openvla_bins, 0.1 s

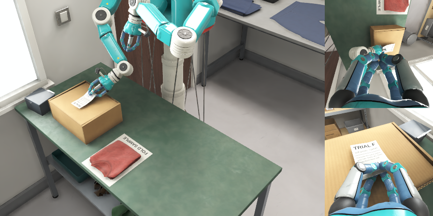R -356 -72 1835, -81 58 9, 9 -3 100, 0, tips 0 -7 121, 7 0 122, 0 6 122, -6 0 122. L -152 -267 1637, -26 83 49, 4 51 -86, 5, tips 0 9 123, 9 0 124, 0 -9 123, -9 0 123. Base. Camera 1257, -3 -76 -64

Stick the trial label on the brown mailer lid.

128 127 128 128 128 128 0 128 126 129 132 127 130 128 133 131 121 127 133 128 128 128 128 128 128 9 128 128 128 128 128 128 128 128 128 128 128 128 128 128 128
